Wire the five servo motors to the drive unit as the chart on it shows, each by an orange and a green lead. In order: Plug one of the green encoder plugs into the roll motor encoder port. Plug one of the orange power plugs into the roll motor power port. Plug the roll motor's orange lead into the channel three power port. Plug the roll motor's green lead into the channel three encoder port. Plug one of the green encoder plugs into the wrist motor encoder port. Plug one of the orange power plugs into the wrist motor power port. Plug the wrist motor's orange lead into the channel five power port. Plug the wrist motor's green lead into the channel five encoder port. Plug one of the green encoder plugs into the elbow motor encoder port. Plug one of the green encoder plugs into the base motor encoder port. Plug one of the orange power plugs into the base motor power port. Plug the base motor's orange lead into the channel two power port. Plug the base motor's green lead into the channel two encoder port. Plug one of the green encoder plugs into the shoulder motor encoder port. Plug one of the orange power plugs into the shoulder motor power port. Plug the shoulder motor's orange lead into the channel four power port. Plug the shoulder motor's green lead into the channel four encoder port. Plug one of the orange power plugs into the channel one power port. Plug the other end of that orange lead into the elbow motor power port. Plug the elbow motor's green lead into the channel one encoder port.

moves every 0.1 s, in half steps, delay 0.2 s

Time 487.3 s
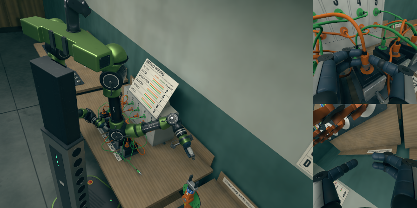C535 R577739471551578465492545589029t500476629i512523631m488523630e468737511 L452802595599511508506516402011t500515628i512486630m488488629e356735558

L498508500t500486491i500513493m500511494
Lt500484489i500514492m500513493
L498508500t500482487i500516491m500514492
Lt500481487m500515492
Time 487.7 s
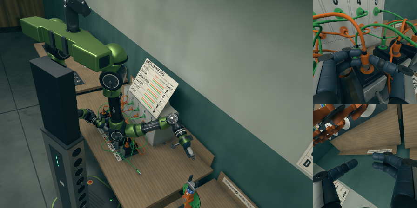C535 R577739470551578465492545589029t500476629i512523631m488523630e468737511 L452802596599511508507517402011t500515628i512486630m488488629e356735559

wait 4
L498506498
L498504498
L498502500
L496500502
hold
